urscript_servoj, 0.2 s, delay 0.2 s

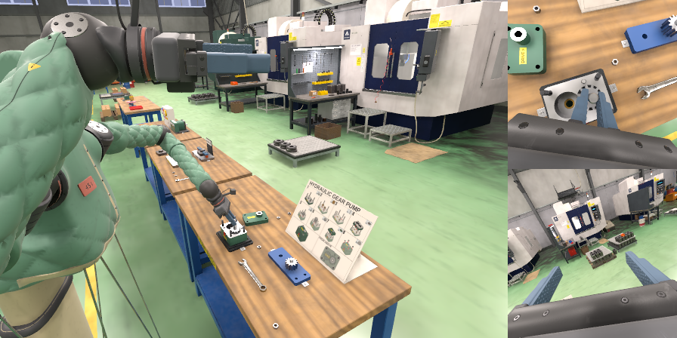R joints 49 79 0 133 57 -69 -128, 600 -457 873, 100 3 -7, 2 -99 -11, 110. L joints 52 71 -88 128 -150 56 64, 591 322 115, 49 -9 -87, -20 -98 0, 15. Torso joints 899. Base. Camera 539 -869 881, 12 91 -38, 99 -16 -5
servoj([0.8583, 1.3816, -0.0079, 2.3294, 0.9977, -1.2048, -2.2404]) # right
rq_move(0) # right
servoj([0.9033, 1.2418, -1.5287, 2.2419, -2.6215, 0.9693, 1.1102]) # left
rq_move(220) # left
set_torso([0.899])
set_base([0.000, 0.000, 0.0000])

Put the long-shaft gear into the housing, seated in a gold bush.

servoj([0.8570, 1.3817, -0.0071, 2.3295, 0.9975, -1.2044, -2.2403]) # right
servoj([0.9080, 1.2374, -1.5515, 2.2323, -2.6424, 0.9548, 1.1252]) # left
rq_move(255) # left
set_base([0.000, 0.000, -0.0003])
